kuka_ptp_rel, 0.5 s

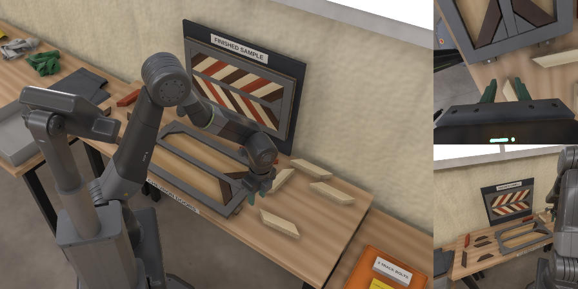R joints 81 37 94 0 50 -109, 72 -464 78, 0 0 -100, 47 -88 0, 39. Torso joints 478. Base. Camera -690 -170 1124, 70 -15 -70, -21 -98 -1

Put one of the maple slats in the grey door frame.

PTP_REL {A1 6.65, A2 4.73, A3 -6.69, A4 0.41, A5 1.82, A6 -22.81}
